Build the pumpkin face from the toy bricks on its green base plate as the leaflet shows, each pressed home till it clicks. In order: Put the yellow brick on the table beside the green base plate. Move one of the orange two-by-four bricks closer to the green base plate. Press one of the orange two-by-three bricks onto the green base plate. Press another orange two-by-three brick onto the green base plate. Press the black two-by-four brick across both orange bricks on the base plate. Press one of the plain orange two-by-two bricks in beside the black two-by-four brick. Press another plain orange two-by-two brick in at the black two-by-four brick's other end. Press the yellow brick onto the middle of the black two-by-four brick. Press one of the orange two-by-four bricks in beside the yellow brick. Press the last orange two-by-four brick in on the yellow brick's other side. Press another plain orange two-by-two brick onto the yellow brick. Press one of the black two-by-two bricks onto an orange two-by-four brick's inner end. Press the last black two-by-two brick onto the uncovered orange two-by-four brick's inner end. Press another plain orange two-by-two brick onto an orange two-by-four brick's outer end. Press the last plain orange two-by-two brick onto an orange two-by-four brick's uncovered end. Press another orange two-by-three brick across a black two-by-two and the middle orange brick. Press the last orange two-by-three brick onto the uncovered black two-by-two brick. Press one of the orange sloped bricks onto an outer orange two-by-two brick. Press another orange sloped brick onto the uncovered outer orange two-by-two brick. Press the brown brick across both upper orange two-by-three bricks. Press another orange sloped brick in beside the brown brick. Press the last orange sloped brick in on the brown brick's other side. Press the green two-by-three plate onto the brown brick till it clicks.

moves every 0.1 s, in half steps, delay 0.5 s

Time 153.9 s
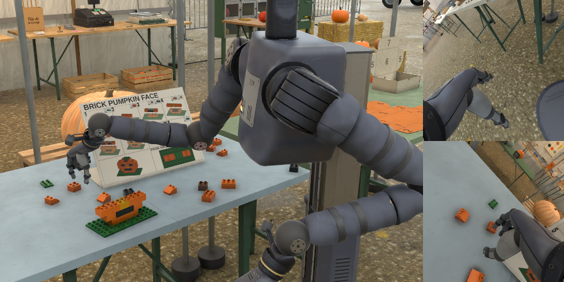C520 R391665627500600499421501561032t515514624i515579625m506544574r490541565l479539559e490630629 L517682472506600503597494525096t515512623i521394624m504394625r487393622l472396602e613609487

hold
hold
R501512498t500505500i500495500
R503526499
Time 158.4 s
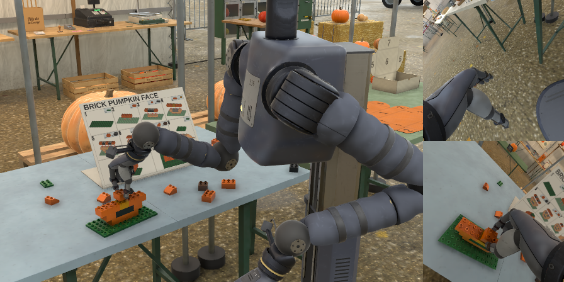C520 R434659584499600499427500569014t515526624i515566625m506545563r490542556l478542551e509642615 L517682472506600503597494525096t515512623i521394624m504394625r487393622l472396602e613609487

R500520500
hold
hold
R499510502
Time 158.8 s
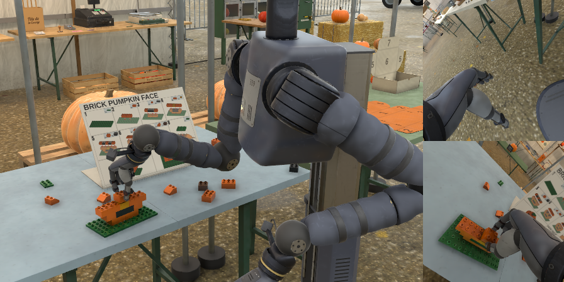C520 R434660584499600499427500569014t515527624i515566625m506545563r490542556l478542551e510643615 L517682472506600503597494525096t515512623i521394624m504394625r487393622l472396602e613609487

R500504500
R500504500
hold
hold
R500502500t502527491i505473490
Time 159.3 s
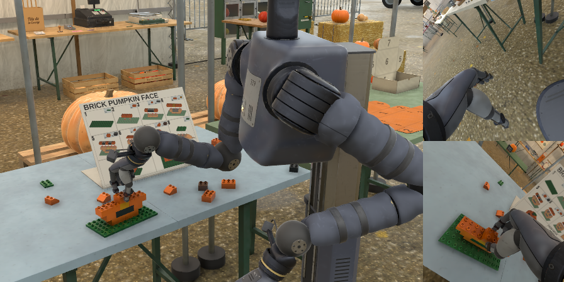C520 R434661584498600499428499569014t515527624i515566625m506545563r490542556l478542551e510643615 L517682472505600503597494525096t515512623i521394624m504394625r487393622l472396602e613609487

R500500500t501509498i502490498
R500498500t500499500i499500500
R500494500t500498500i498502500
R498474503500502500500t500497500i499503500
R489454509500504500500t500497500i500504500e467492500
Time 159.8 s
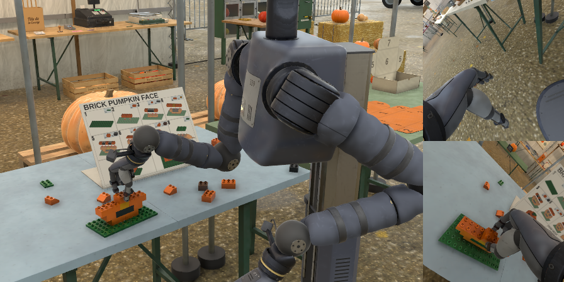C520 R434661584499600499427500569014t515526624i515566625m506545563r490542556l478542551e510643615 L517682472506600503597494525096t515512623i521394624m504394625r487393622l472396602e613609487

R459460533500512500500t500489500i500511500m500499505r500500503l501498503
R431480560501520498500t500491500i500509500m500498507r500499504l501497505
R430512588501526498500t500494500m500499507r500500505l501498506
R448536604500530500500t500499500m500500506r500499505
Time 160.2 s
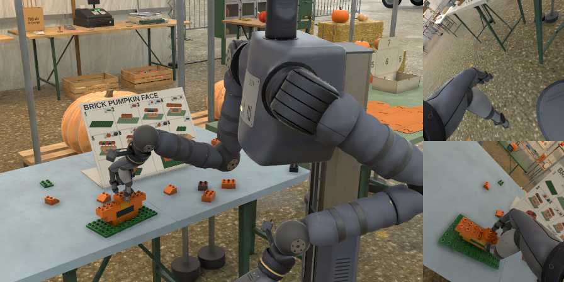C520 R434660584500600500428500569018t515523624i515569626m506545563r490542556l478542551e509643614 L517682472506600503597494525096t515512623i521394624m504394625r487393622l472396602e613609487

R488546612500530500500r500500503l500500504e523496537
R526546609502530501500r500500502l500500502e548498544
R549540593502526501500m500500501r500500502l500500502
R556536571502520501500
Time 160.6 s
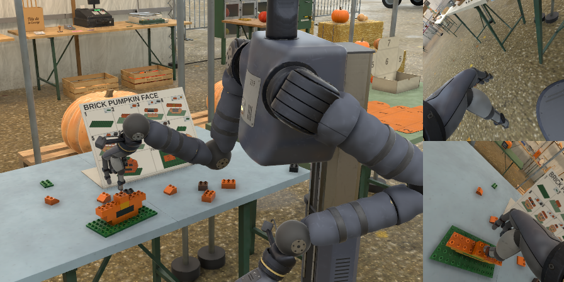C520 R424653592500600500435500576032t515514624i515579626m506543569r490542560l479540554e500640615 L517682472506600503597494525096t515512623i521394624m504394625r487393622l472396602e613609487

R547536545500512500500m500500501r500499501
R532534528r500499501
R517522514
hold
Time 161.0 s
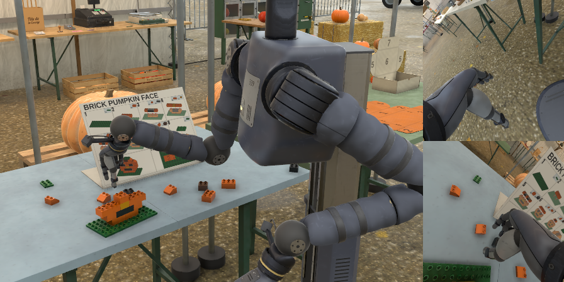C520 R423662615500600500453500588032t515514624i515579626m506543573r490542564l478539559e508639623 L517682472506600503597494525096t515512623i521394624m504394625r487393622l472396602e613609487

R500500500
hold
R500502500t500504500i500495500
R502514497t500505500
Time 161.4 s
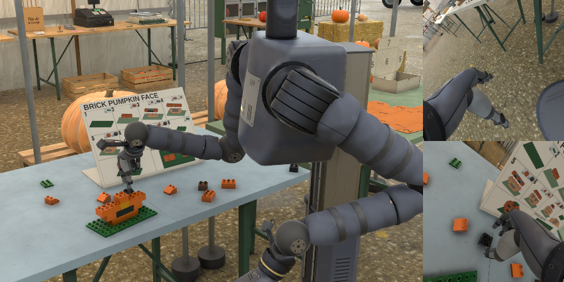C520 R431669624500600499460501592032t515514624i515579626m506543574r490541565l478539560e516640625 L517682472506600503597494525096t515512623i521394624m504394625r487393622l472396602e613609487

R505526496t500505500i500494500
R504528498t500504500i500493500
R501524498t500504500i500493500
R498516499t500504500i500493500
R500508500t500504500i500493500
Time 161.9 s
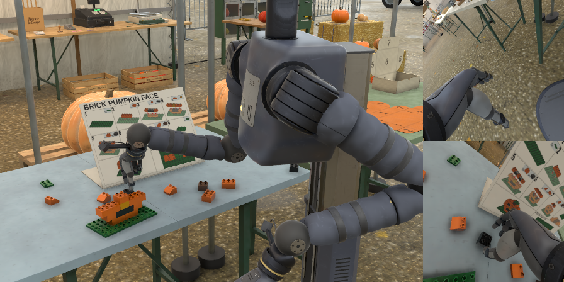C520 R432670625500600500460500592031t515515624i515578626m506543574r490540566l478539560e517640626 L517682472506600503597494525096t515512623i521394624m504394625r487393622l472396602e613609487

R500502500t500504500i500493500
Rt500506499i501492498
Rt501520494i503479492m500500497r500500498l500500498
Rt503533488i506468485r500500497l501500497
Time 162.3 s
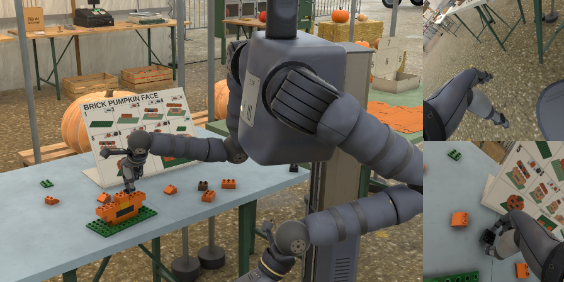C520 R432676624500600500460500592020t515521624i515569626m506543574r490540566l478539560e519640624 L517682472506600503597494525096t515512623i521394624m504394625r487393622l472396602e613609487

Rt504537486i507467484m500500497
R500496500t504538485i507466483m500500497r500500497l501501497
R501472496m500500497r500500497
R502448487502496501500m500500497l500500498e488496511
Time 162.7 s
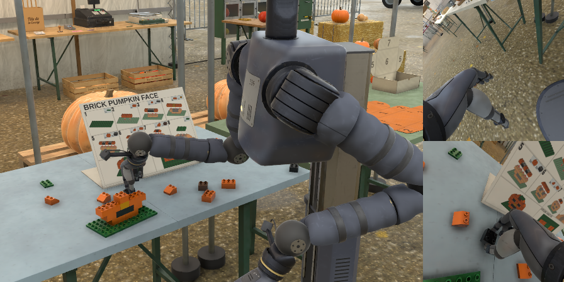C520 R432676624500600500460500592017t515522625i515565626m506543574r490540566l478539560e519640624 L517682472506600503597494525096t515512623i521394624m504394625r487393622l472396602e613609487

R509436458500484500500t504536486m500500497r500500497l500500498
R514436428500472500500
R518438404500464500500m500500497r500501497l500501498
R519444395501462498500
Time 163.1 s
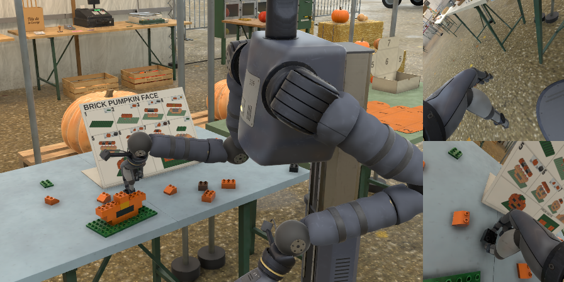C520 R432676624500600500460500592015t515524624i515564625m506544570r490540562l479540556e519640624 L517682472506600503597494525096t515512623i521394624m504394625r487393622l472396602e613609487

R518452404501466498500t504537485m500500497r499501498l500501498e476502486
R515462419500474500500e475502483
R510480437498484499500e482504481
R508494452498492499500t504536486m500501499r500502499e488506478
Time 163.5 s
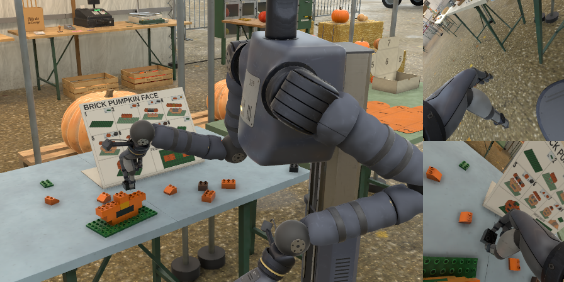C520 R434662613499600500447500585015t515524624i515564625m507544567r491540559l479540553e517640625 L517682472506600503597494525096t515512623i521394624m504394625r487393622l472396602e613609487

R505500474e496504488
R503502492498498499500e501504496
R500502500
hold
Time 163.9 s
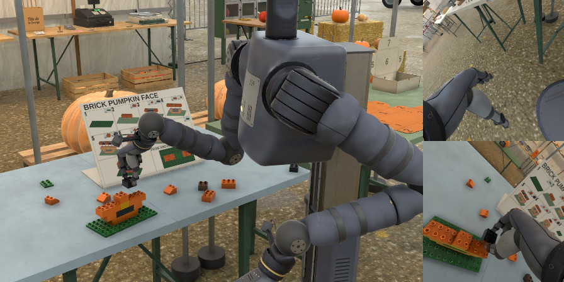C520 R438653596500600501431499572015t515524624i515564625m507544564r490541556l478541551e513641622 L517682472506600503597494525096t515512623i521394624m504394625r487393622l472396602e613609487

hold
R499506504497498501500
R497514508497496501500
R498522506497496501500
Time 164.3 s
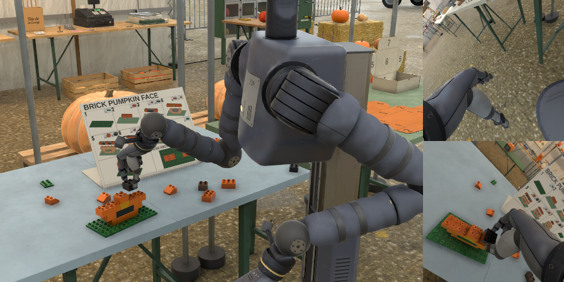C520 R439653589500600501428500569015t515524624i515564625m507545563r490543556l478541551e511642619 L517682472506600503597494525096t515512623i521394624m504394625r487393622l472396602e613609487

R499526502
R500522500
R498514499
R498510499
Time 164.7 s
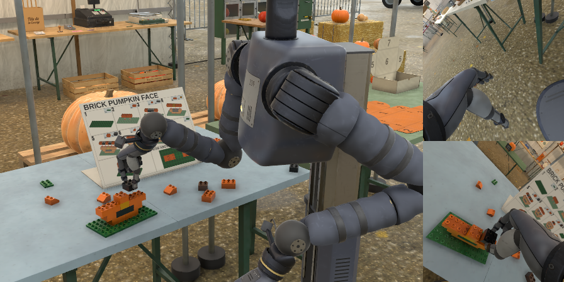C520 R439654590500600499427501569015t515524624i515564625m507545563r490543556l478541551e513642620 L517682472506600503597494525096t515512623i521394624m504394625r487393622l472396602e613609487

R500510500
R500512500
R500516500
R500520500501500498500
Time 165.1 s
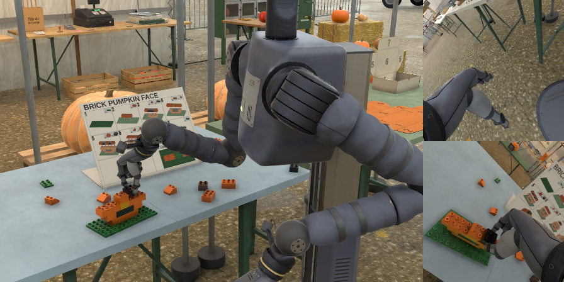C520 R439658590500600498426502567015t515524624i515564625m507545563r490543556l478541551e515642621 L517682472506600503597494525096t515512623i521394624m504394625r487393622l472396602e613609487

R500520500
hold
hold
R500510500
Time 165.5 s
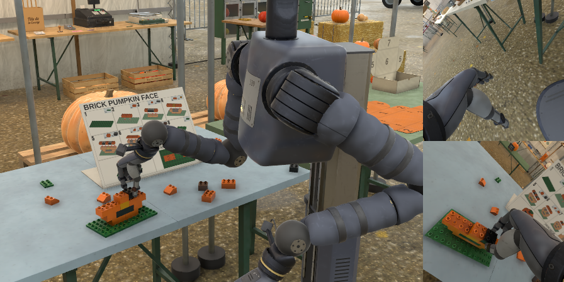C520 R439660590500600498426501568015t515524624i515564625m507545563r490543556l478541551e516642621 L517682472506600503597494525096t515512623i521394624m504394625r487393622l472396602e613609487

R502506501
R502506501
hold
hold
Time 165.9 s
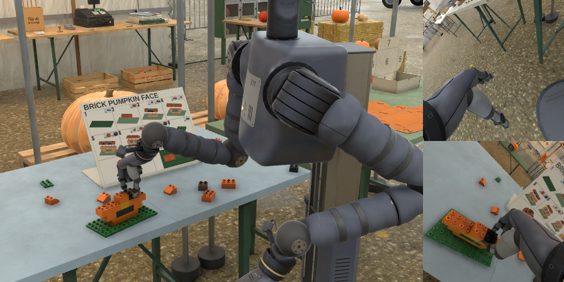C520 R439661590500600498426501568015t515524624i515563625m507545563r490543556l478541551e517642620 L517682472505600503597494525096t515512623i521394624m504394625r487393622l472396602e613609487

R500502500t501519495i503481494
R500500500t500499500i500499500
R500498500t500498500i500501500
R502494501t500498500i500502500
R502474504t500498500i500503500
R502454516500498500500t500494500i500508500m500500502r500499502l500499501e483492515
